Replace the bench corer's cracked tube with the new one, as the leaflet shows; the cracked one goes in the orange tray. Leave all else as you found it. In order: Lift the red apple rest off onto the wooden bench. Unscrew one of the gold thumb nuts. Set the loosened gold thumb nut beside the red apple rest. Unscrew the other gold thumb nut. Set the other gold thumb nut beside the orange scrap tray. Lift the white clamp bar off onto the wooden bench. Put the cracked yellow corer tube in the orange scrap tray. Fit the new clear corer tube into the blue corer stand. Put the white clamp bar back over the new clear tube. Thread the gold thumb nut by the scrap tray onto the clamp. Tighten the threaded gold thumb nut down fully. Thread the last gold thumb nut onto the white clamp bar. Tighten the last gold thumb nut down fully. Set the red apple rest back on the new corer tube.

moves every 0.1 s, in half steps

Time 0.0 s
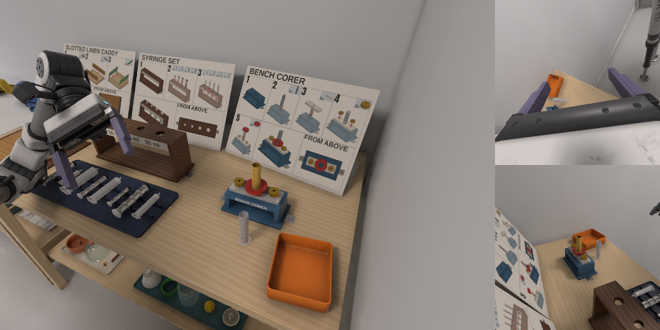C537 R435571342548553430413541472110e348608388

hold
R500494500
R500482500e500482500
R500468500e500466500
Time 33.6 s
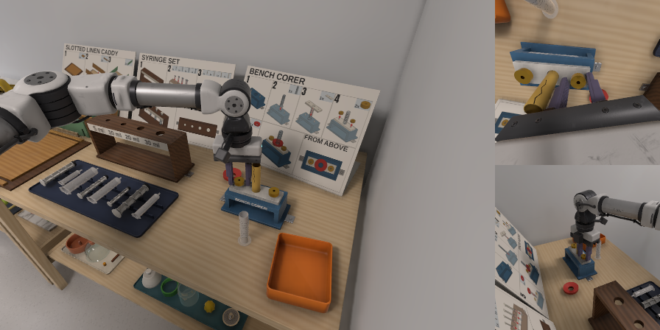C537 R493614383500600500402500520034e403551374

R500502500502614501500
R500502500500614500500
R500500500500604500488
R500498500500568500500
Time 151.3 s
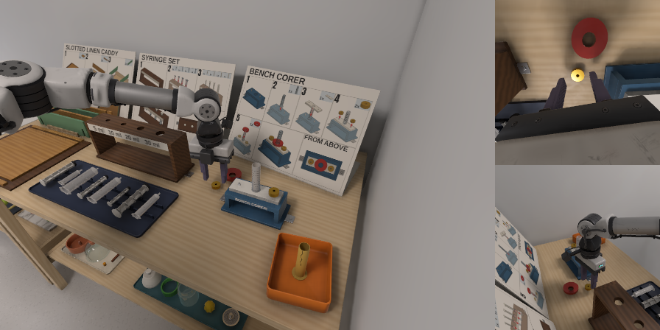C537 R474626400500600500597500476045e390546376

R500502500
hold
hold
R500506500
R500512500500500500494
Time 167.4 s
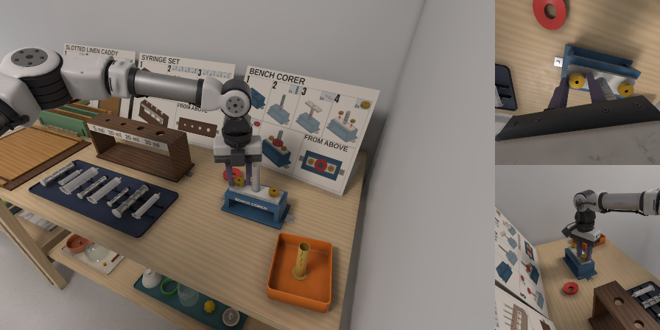C537 R493614383500600500599500515034e405540372

R499500502500386500500
R500498500500386500500
R500500500500388500500
R500500500500396500487
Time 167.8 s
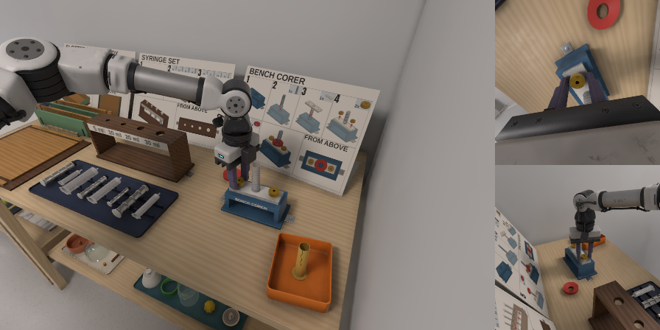C537 R493614383500600500556500583034e406536370

R501500498498432499500
R500500500500472500500
R500500500500492500500
hold
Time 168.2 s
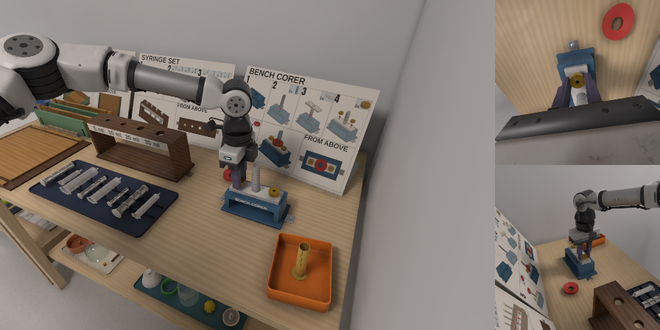C537 R493614383500600500536500593026e407534370

R500500500500500500493
R500500500500502500504
hold
hold
R500500500500546500500
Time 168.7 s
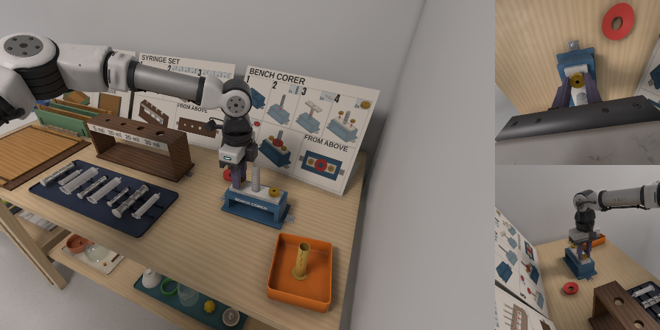C537 R493614383500600500536500593026e407534370

R500500500500592500500
R500500500500612500500
R499500502500612500500
R499500502500612500500
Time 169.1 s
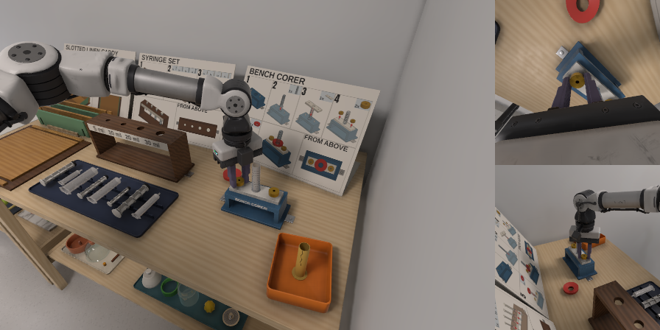C537 R493614383500600500590500544026e405538371

R500500500502612501500
R502500501502614501500
R502500501500614500500
R502500501500612500500
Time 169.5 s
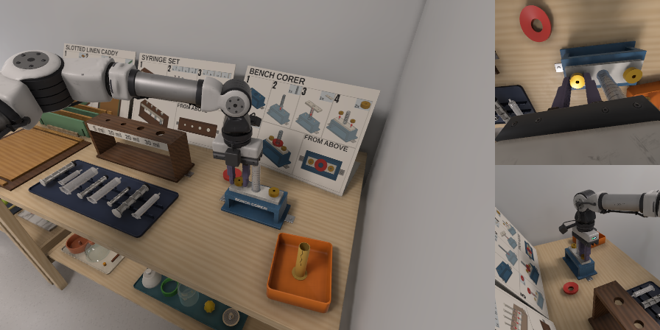C537 R493614383499600500593501462025e405542372

R502500501500612500500
R502500501500614500500
R502500501500614500500
R502500501500612500500
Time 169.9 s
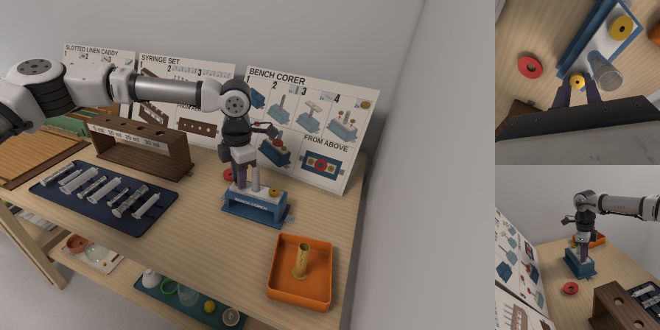C537 R493614383500600500534500406025e404545373

R502500501500612500500
R502500501500612500500
R502500501500614500500
R502500501500614500500
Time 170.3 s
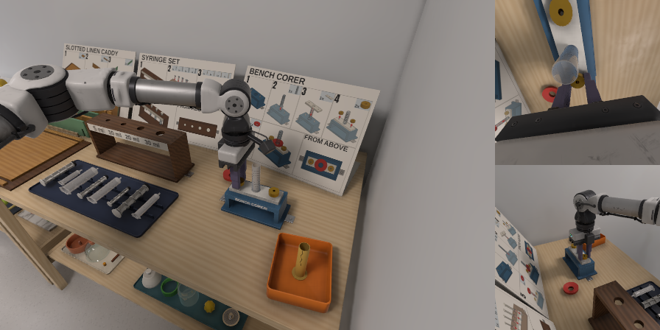C537 R493614383500600500453500412025e404548374

R501500498500612500500
R501500498500612500500
R500500500502614501500
R500500500502614501500
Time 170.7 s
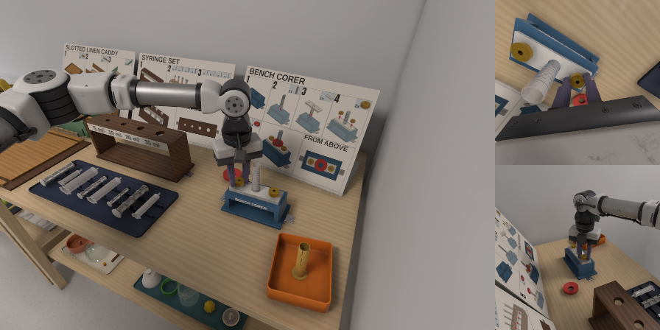C537 R493614383500600500403500476025e404550374

R500500500500612500500
R500500500500612500500
R500500500500614500500
R500500500500614500500
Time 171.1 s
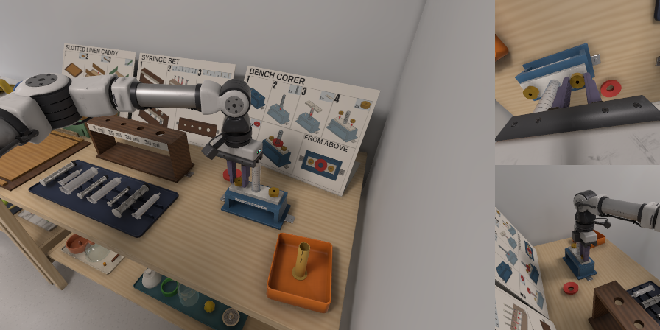C537 R493614383500600500417500556025e403552374

R500500500502606501510
R500500500502568501509
R500500500500520500500
R500500500500460500500
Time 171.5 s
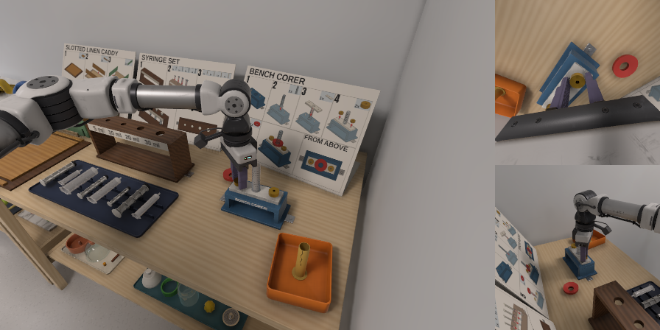C537 R493614383500600500454500589034e403553375

R500502500500412500500
R500500500500392500500
R500500500500388500500
R500500500498386499500
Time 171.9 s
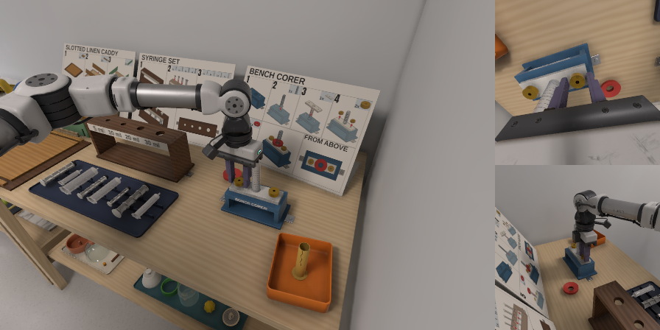C537 R493614383500600500407499536034e404551374

R500500500498386499500
R500500500500388500500
R501500498500388500500
R500500500500388500500
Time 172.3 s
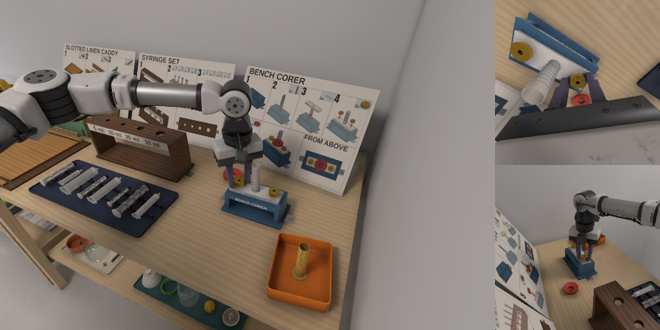C537 R493614383500600500411500455034e404550374

R500500500500388500500
R500500500500386497500
R500500500500386497500
R500498500500388500500
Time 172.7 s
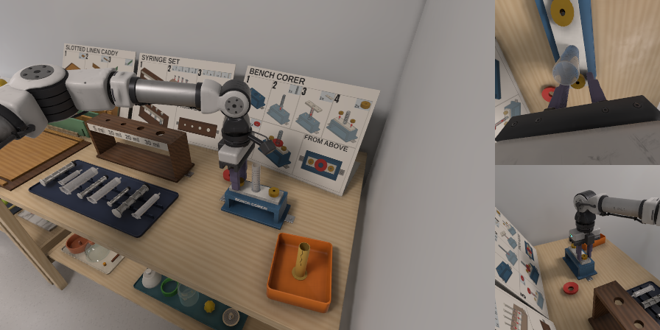C537 R493615383500600500474500403034e404547374

R500500500500388500500
R500500500500388500500
R500500500498386499500
R500500500500386500500
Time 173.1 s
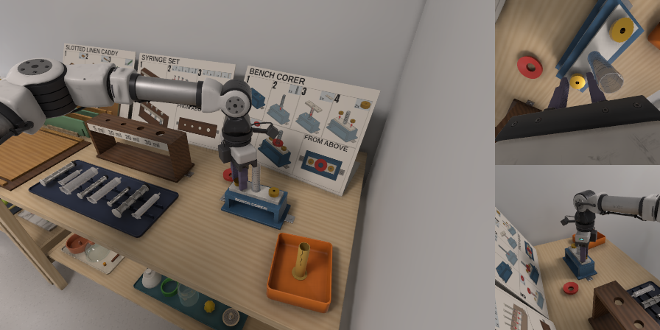C537 R493614383500600500554500416034e404544373

R500500500500388500500
R500500500501388498500
R499500502501388498500
R500500500498388499500
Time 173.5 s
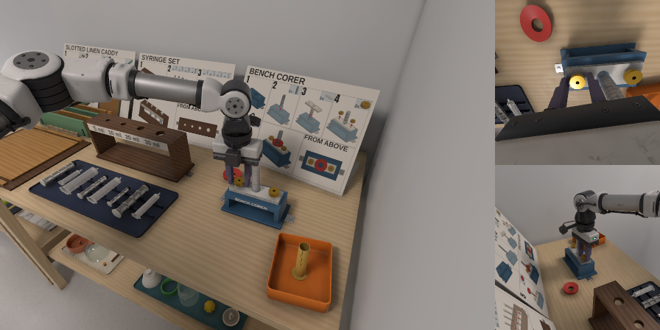C537 R493614383500600501599500484034e405541372

R501500498498386499500
R500500500500386500500
R500498500500388500500
R500500500500388500500
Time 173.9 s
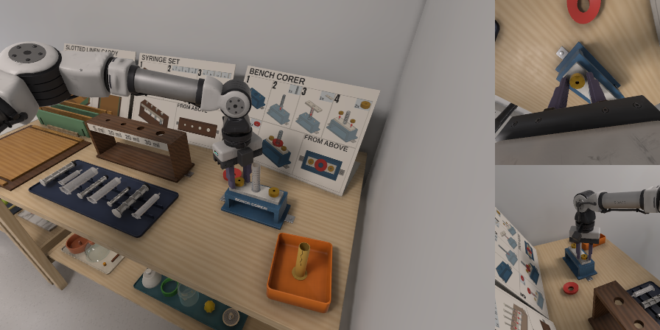C537 R493614383500600500578500562034e406537371

R500500500500394500487
R500500500498432499500
R500498500500472500500
R500500500
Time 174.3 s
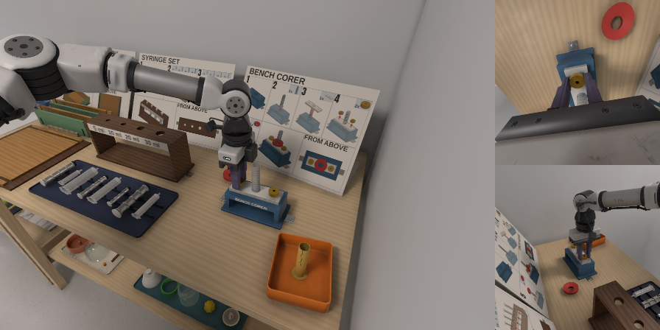C537 R493614383500600500537500593026e406534370

hold
hold
R500500500500500500493
R500500500500500500504
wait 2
R500500500500546500500
R500500500500592500500
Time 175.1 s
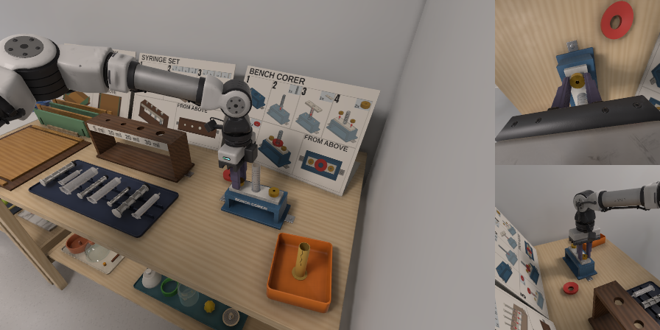C537 R493614383500600500548500588026e406535370

R500500500500612500500
R500500500500612500500
R500500500500614500500
R500500500500614500500
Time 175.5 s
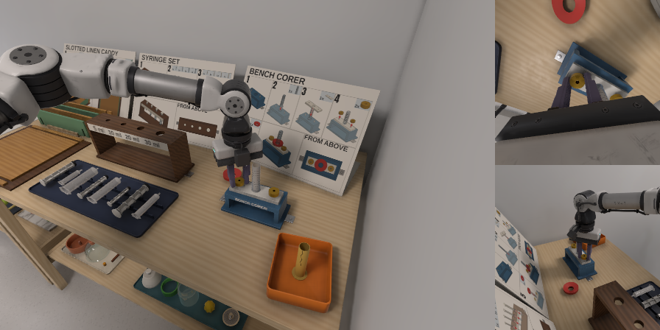C537 R493614383500600500597500524026e405539372

R500500500502612501500
R500500500502612501500
R502500501500614500500
R502500501500614500500
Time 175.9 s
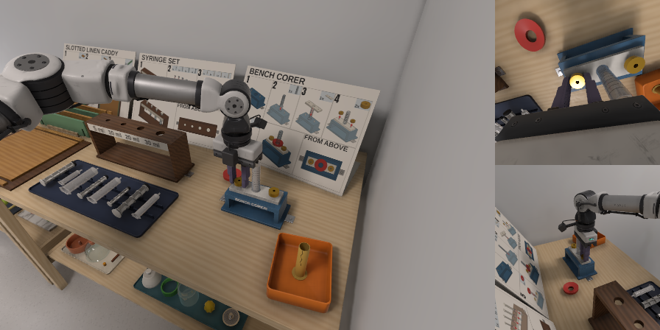C537 R493614383500600500583500444026e404543373

R502500501502612501500
R502500501502612501500
R502500501500612500500
R502500501500612500500
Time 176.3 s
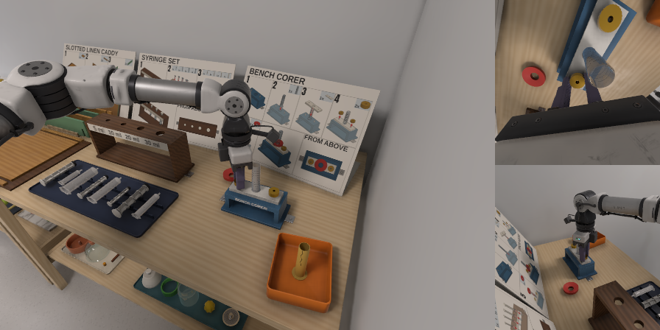C537 R493614383500600500514500401026e404546373

R502500501502614501500
R500500500502614501500
R500500500500612500500
R500500500500612500500
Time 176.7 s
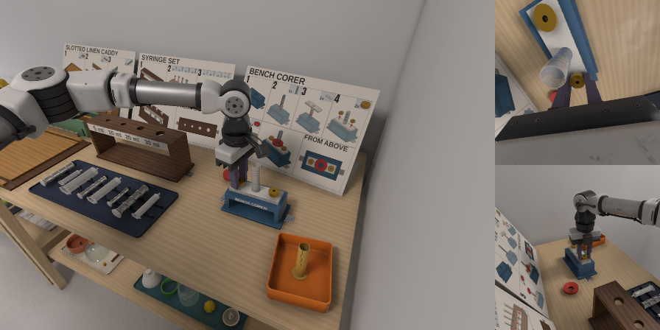C537 R493615383500600500436500423026e404549374

R500500500500614500500
R500500500502614501500
R500500500502612501500
R500500500500612500500
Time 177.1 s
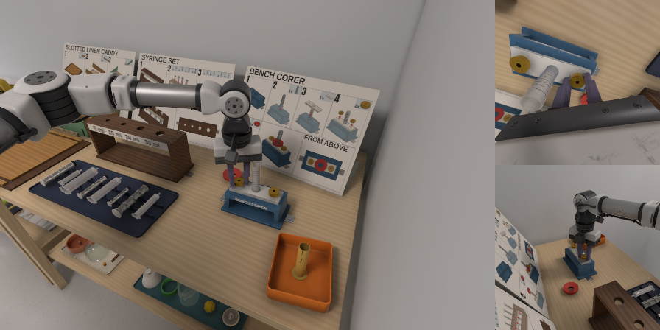C537 R493615383500600500400500496026e403551374

R500500500500614500500
R500500500502614501500
R500500500502612501500
R500500500502604501510
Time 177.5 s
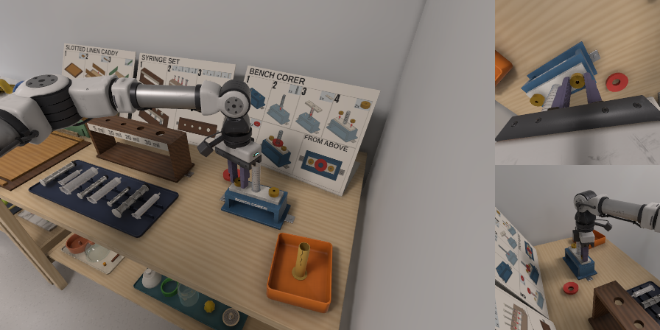C537 R493615383500600500430500572026e403553375

R500500500502568501508
R500500500500522500500
R500500500500462500500
R500500500500412500500
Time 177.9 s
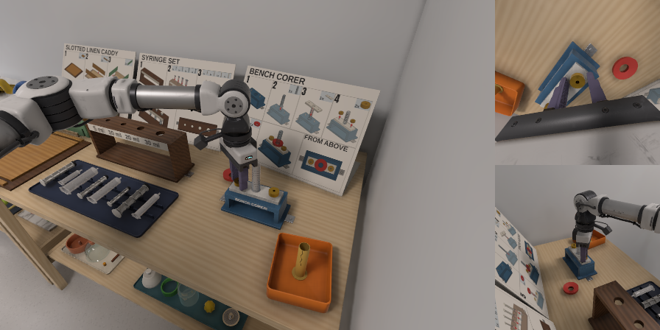C537 R493615383500600500444500583034e403553375

R500500500500390500500
R500500500500388500500
R500500500498388499500
R500500500498388499500
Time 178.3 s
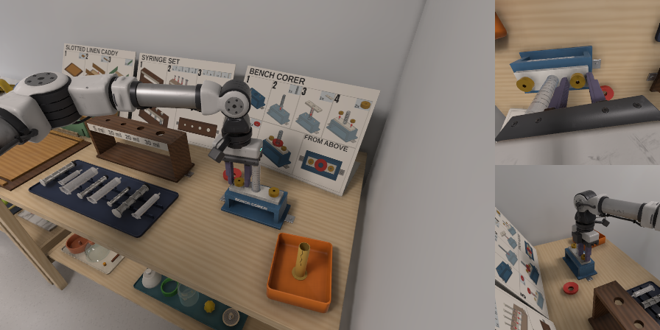C537 R493615383500600500401500516034e403551374

R500500500500386500500
R500500500500386500500
R500500500498388499500
R500500500498388499500
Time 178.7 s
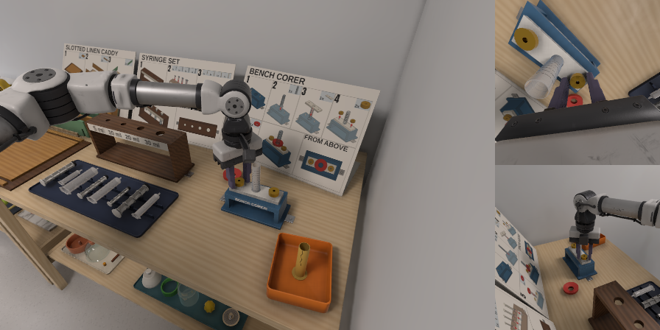C537 R493615383500600500422500437034e404549374

R500500500500388500500
R501500498500388500500
R500500500500386500500
R500500500501386498500
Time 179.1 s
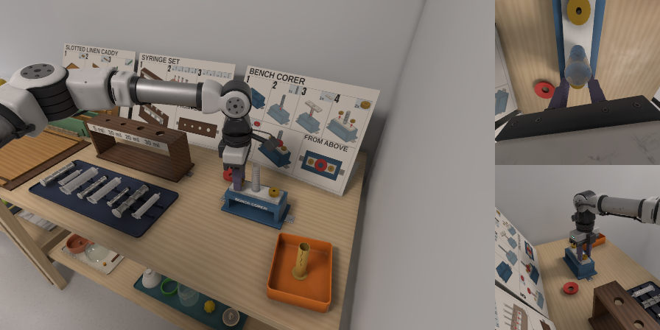C537 R493615383499600500494500400034e404547373

R500500500500388497500
R500500500498388499500
R499500502500386500500
R500500500500388500500
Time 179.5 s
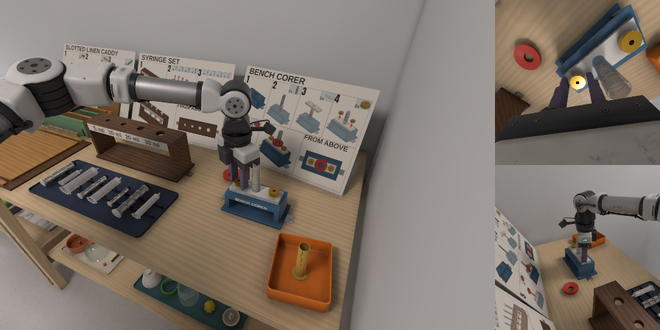C537 R493615383500600500571500429034e404544373

R501500498498388499500
R500500500500388500500
R500498500500386500500
R500500500500386500500
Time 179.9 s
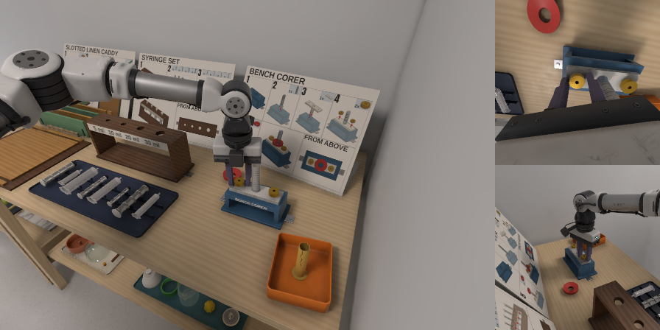C537 R493615383500600500600500494034e405540372

R500500500500388500500e500492497
R500500500501388498500
R500500500500388500500
R500500500498394499488
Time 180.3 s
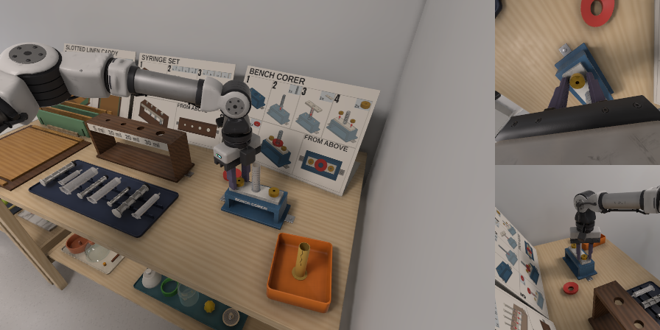C537 R493615383500600500564500577034e406538371

R500498500498432499500
R500500500500472500500
hold
R500500500500498500493
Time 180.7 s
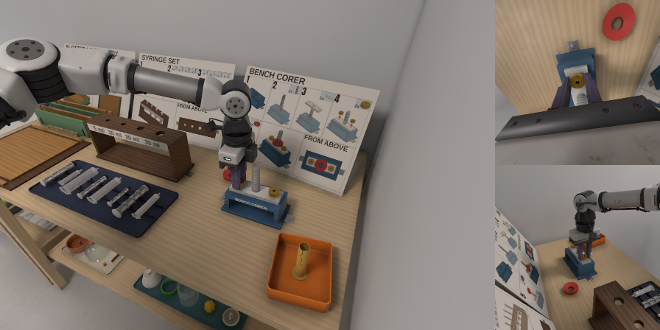C537 R493615383500600500536500593026e406536370

R500500500500500500500
hold
hold
hold
R500500500500546500490
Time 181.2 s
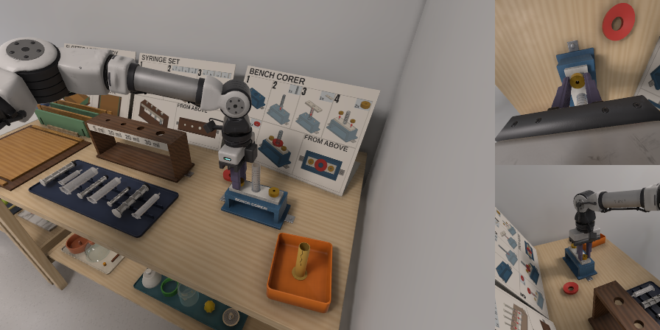C537 R493615383500600500536500593026e406536370

R500500500500594500500
R500500500500612500500
R500500500502612501500
R500500500502612501500
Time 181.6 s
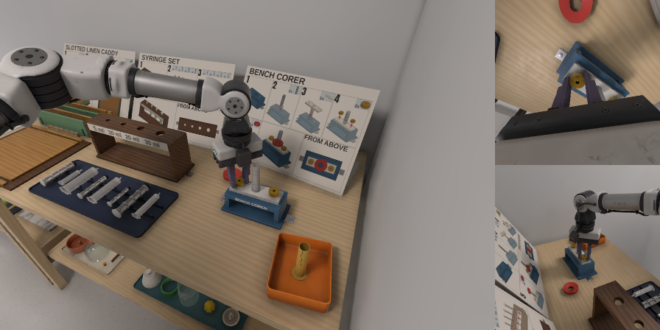C537 R493615383500600500594500534025e405540372

R500500500500612500500
R500500500500612500500
R500500500500614500500
R500500500502614501500
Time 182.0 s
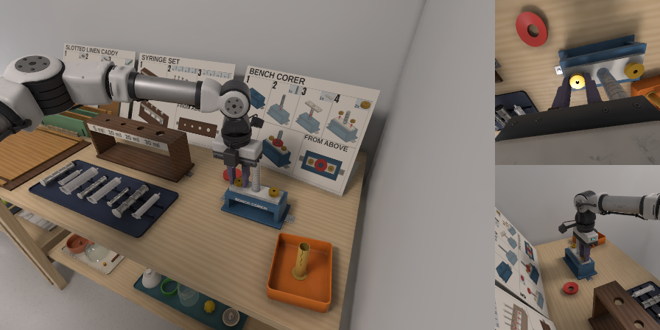C537 R493615383500600500588500453025e404543373

R500500500502612501500
R500500500502612501500
R500500500502614501500
R500500500502614501500
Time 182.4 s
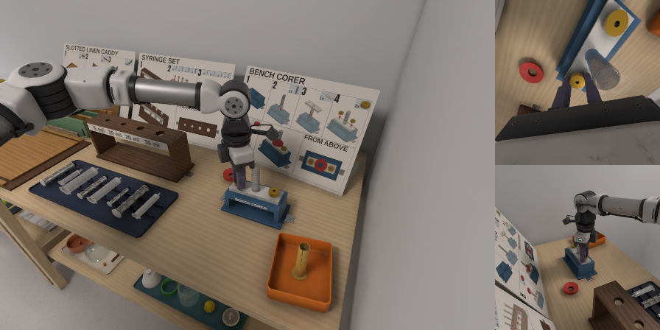C537 R493615383500600500524500403025e404546374

R500500500502612501500
R500500500502612501500
R500500500502614501500
R500500500502614501500
